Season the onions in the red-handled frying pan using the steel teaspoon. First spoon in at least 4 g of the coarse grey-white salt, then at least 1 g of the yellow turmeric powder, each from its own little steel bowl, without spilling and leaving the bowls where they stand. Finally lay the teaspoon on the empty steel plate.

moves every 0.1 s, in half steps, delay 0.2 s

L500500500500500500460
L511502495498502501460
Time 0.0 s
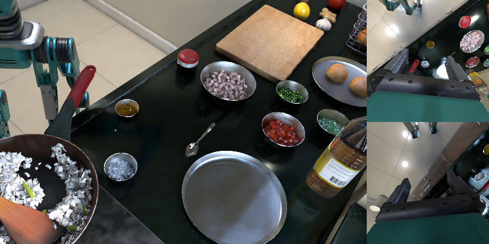C550 R391595394500600500600500509094e318535387 L472583415500600500600500509094e498539483

L525504487496506501460
L555506474490512500460
L585510458484518499460
L603522449483524500460e533558495
L609540447481526501462e528558498
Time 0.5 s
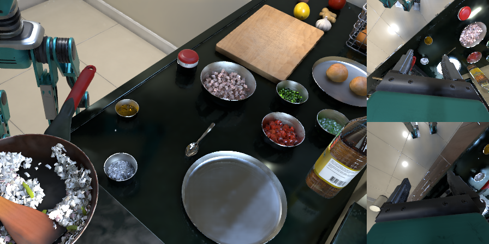C550 R391595395500600500600500509094e318535387 L481584411500600494600501502067e501544483

L603564449478526500500e521554505
L592588454478526500500e513544508
L579604460479526502500e507532507
L569612467482524502500
L560618471483522504500
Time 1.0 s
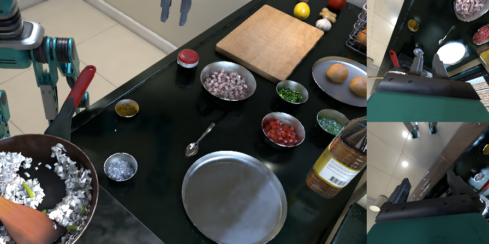C550 R392595395500600500600500509094e318535387 L508601398494597477598501478025e508559483

L554622473483520504500
L550624473485518503500
L548624474486518505500
L545622474486518505500
L544616475486518505500
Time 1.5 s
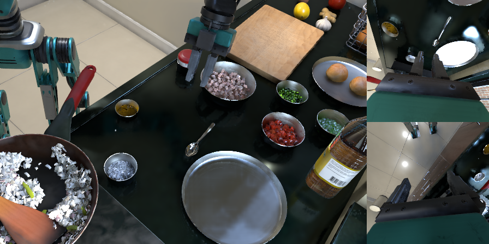C550 R392595395500600500600500509094e318535387 L523634390483592465591501459025e511567479

L535594481489514505500
L524566486492508503500
L514536493496504501500
hold
L500502500
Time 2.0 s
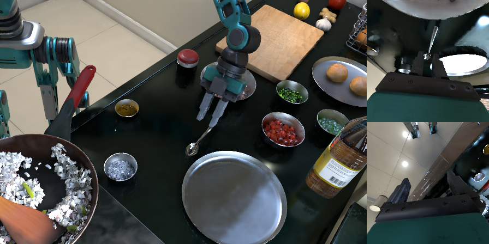C550 R392595394500600500600500509094e318535387 L533659385474587459585500447025e515579466

hold
hold
L502510499
L503526498
L502534496
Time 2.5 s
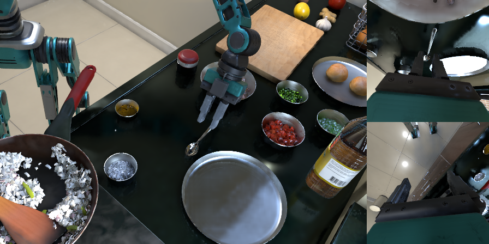C550 R392595394500600500600500509094e318535387 L533660384474587459585500447025e515579465

L501536497
L502532499
L502524499
L501514502
hold
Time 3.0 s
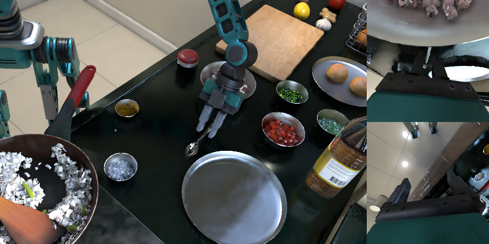C550 R392595395500600500600500509094e318535387 L533669384474587459585500447025e516583461

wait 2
L498502501
L498500501502502499482
hold
L498500501500500500500
L500500500
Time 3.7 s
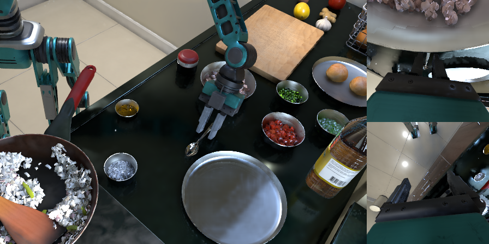C550 R392595394500600500600500509094e318535387 L533669384474587459585500447025e516583461

hold
hold
hold
L500500500500500500497
hold
hold
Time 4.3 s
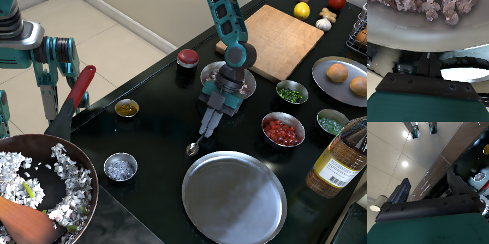C550 R392595395500600500600500509094e318535387 L533669384474588459584500447007e516583461

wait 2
L501488497502508496500
L502474492508518490500
L500454483512532482500
L497440475513544477500
L496434469511552470500
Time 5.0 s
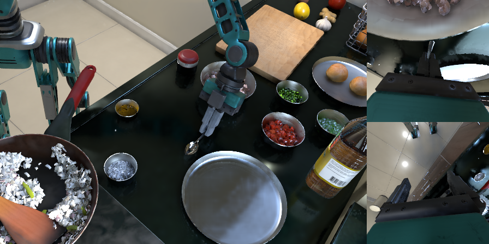C550 R392595395500600500600500509094e318535387 L533666383475589463581498441007e516583461

L493438466510552469500
L486446459507552468500
L483454454505554468500
L478464450503554469500
L471470447500554468500
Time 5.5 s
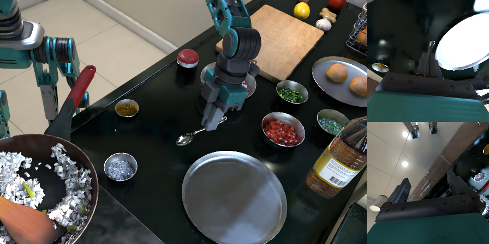C550 R392595395500600500600500509094e318535387 L532650374488598482543489410007e516585453

L465474446499554470500
L463478446496554469500
L459484448492554471500
L456486450489554474500e496498481
L451488453489554474500e497496485
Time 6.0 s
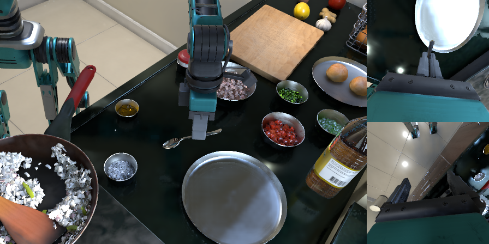C550 R392595394500600500600500509094e318535387 L523641360510598483488484402007e514588443

L449490457487554475500
L450494462487554477500
L450496466486554480500
L449496472485554481500
L449498479484552480500
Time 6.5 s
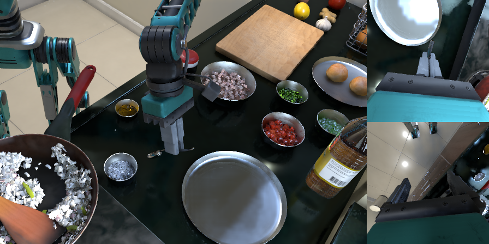C550 R391595394500600500600500509094e318535387 L510638347520591465437484424007e513588439

L450500483483552482500
L450502488483552485500
L454504493481552486500
L458504495480548489500
L467504498483538492500
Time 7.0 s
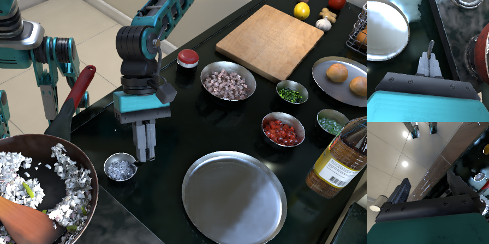C550 R392595394500600500600500509094e318535387 L496638341511581443406490468007e514589442

L478502500489528495500
L491500501494514499500
hold
L498502501500500500500
hold
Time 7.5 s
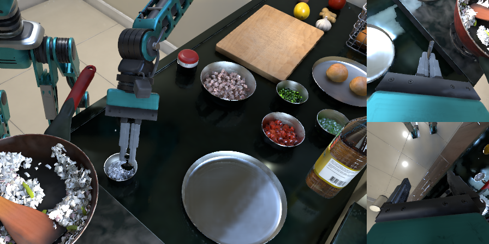C550 R392595394500600500600500509094e318535387 L489639341497572431400495500007e515588447

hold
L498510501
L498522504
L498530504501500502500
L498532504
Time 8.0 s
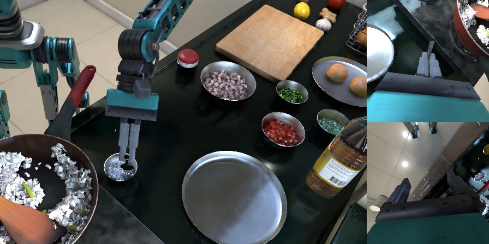C550 R392595395500600500600500509094e318535387 L488640341497572431400495500007e515588447

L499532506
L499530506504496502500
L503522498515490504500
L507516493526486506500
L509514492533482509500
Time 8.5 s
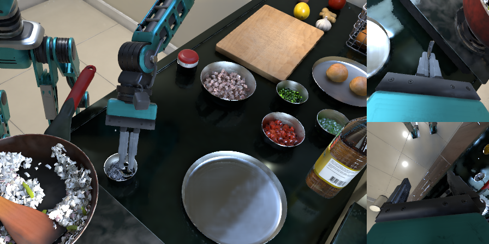C550 R392595395500600500600500509094e318535387 L488648342496573432400494499007e514590446

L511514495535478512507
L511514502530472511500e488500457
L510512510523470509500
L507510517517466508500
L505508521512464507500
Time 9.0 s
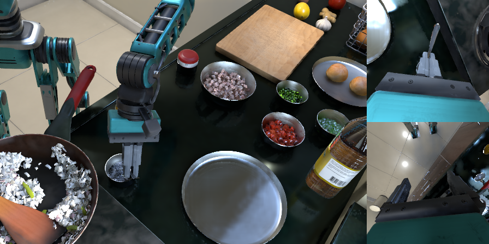C550 R392595394500600500600500509094e318535387 L490653341499589455404488477005e512592435

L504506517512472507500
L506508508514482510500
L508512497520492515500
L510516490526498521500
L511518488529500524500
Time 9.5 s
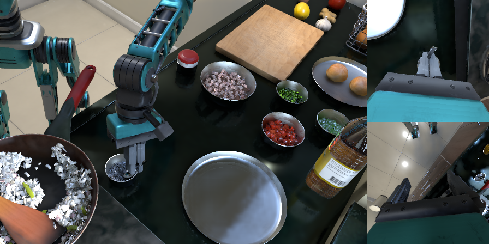C550 R391595395500600500600500509094e318535387 L492655345503595469415486450006e510593432

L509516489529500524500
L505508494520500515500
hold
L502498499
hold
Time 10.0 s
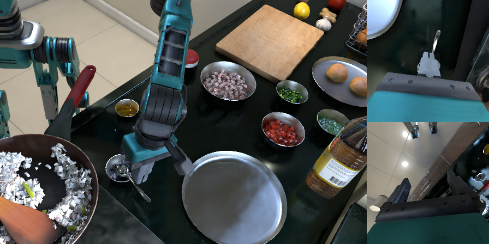C550 R392595394500600500600500509094e318535387 L494659343483598492418482445003e504596420

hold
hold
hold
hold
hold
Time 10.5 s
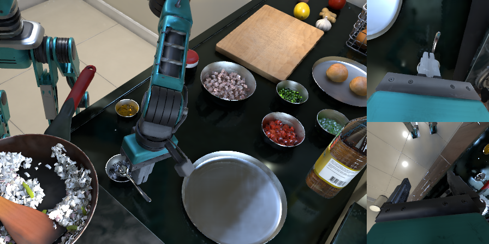C550 R392595394500600500600500509094e318535387 L494659342484598492418482445003e504596420

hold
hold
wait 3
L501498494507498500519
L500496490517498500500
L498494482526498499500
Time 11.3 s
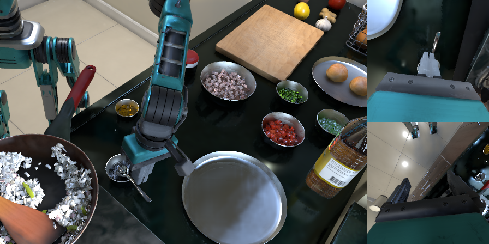C550 R392595395500600500600500509094e318535387 L494659342484598493419483445003e504596420

L500494478532496500500
L501494480529496500500
L498494487522498497500
L498496494512498497500
hold
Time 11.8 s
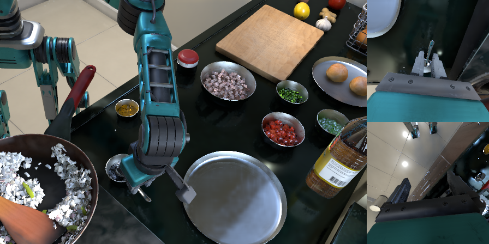C550 R392595394500600500600500509094e318535387 L494657338483597517420497440022e489595401

L503500501500500500500
hold
hold
hold
hold
hold
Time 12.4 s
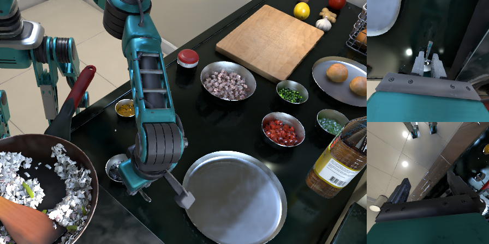C550 R391595394500600500600500509094e318535387 L494657337484597520420499439022e483594396

hold
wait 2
L499510503
L498518504498500501500
L496522505
L498518504498500501500
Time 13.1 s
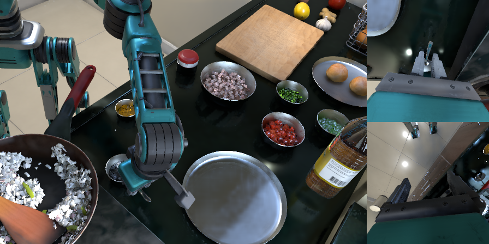C550 R391595394500600500600500509094e318535387 L494657337484597520421499439022e483594397

L498512504
hold
hold
L499498498500500500485
hold
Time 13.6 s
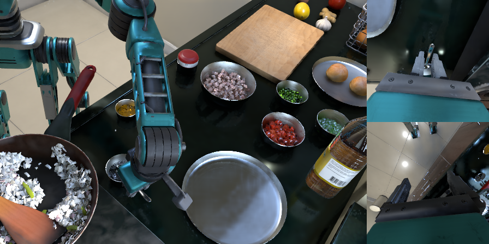C550 R392595394500600500600500509094e318535387 L493662338483597519420498439022e485596398

L500500500
hold
hold
hold
L500500500500500500497
hold
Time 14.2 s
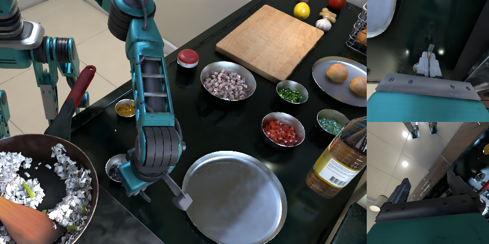C550 R392595395500600500600500509094e318535387 L493661338483597519420498439007e485596398

hold
L504486499495496496500
L507470500490492492500
L511458502482492488500
L509452503474492484500
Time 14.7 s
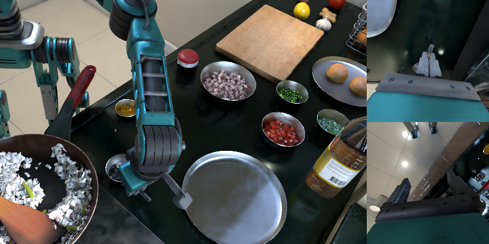C550 R391595394500600500600500509094e318535387 L494660338484597517421498438007e487596400

L508452504465496480500
L505456507457500476500e563476581
L500462507456504474500
L496466508458508473500
L495472511458510471500
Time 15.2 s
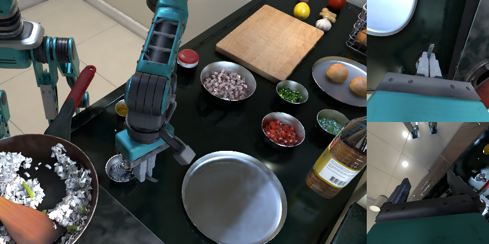C550 R392595394500600500600500509094e318535387 L496648339501599489424494435007e504591419

L493476512459510472500
L492482510468508478500
L493488507480506485500
L495494503490504492500
hold
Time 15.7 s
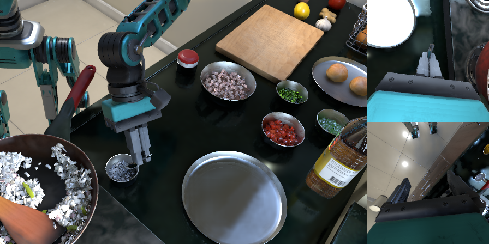C550 R392595395500600500600500509094e318535387 L495640342523585452417491444007e512588436

hold
hold
hold
L498512501
L497524502
